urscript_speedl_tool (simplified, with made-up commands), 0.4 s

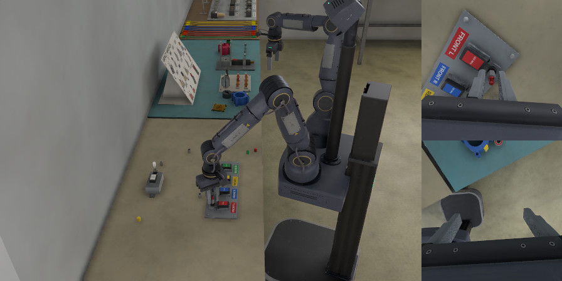R 290 931 2036, 0 100 0, 43 0 90, 110. L -28 1127 1243, 0 100 0, -89 0 -45, 22. Base. Camera 1177, -2 57 82, 100 3 0

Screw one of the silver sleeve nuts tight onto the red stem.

right: speedl(in_tool([0.000, 0.000, 0.000, 0.00, 0.00, 0.00]), a=5)
right: rq_move(0)
left: speedl(in_tool([0.000, -0.001, -0.001, 0.00, 0.00, -0.85]), a=5)
left: rq_move(221)
set_base([0.000, 0.000, 0.000])
